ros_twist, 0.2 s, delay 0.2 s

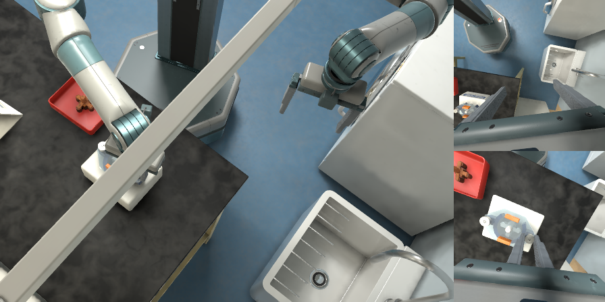R 708 131 130, 0 0 -100, 9 100 0, 23. L 503 488 335, 1 0 -100, 0 100 0, 128. Camera 1070 331 1282, -40 0 -92, -30 94 13

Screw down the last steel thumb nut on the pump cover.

right_twist: {linear: {x: 0.000, y: -0.002, z: 0.000}, angular: {x: -0.01, y: 0.00, z: -2.08}}
right_gripper: {position: 0.014}
left_twist: {linear: {x: 0.000, y: 0.000, z: 0.000}, angular: {x: 0.00, y: 0.00, z: 0.00}}
left_gripper: {position: 0.128}
